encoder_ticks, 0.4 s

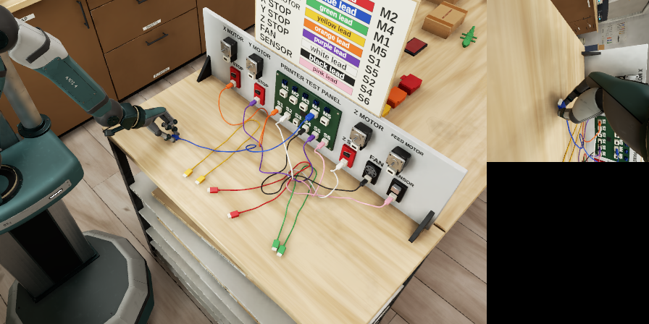R joints -79 24 136 -30 -50, 165 475 14, 52 28 -81, -46 89 1, 2, tips 15 36 124, 15 62 127, 6 44 69. Torso joints 610. Base. Camera 961 24 1009, -45 42 -78, 69 72 -1
1144,2317,3597,1704,1477,2,15,36,124,15,62,127,6,44,69,610,0,0,2048

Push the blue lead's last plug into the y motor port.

1142,2316,3592,1717,1477,4,15,34,124,15,64,127,6,44,69,610,0,0,2048
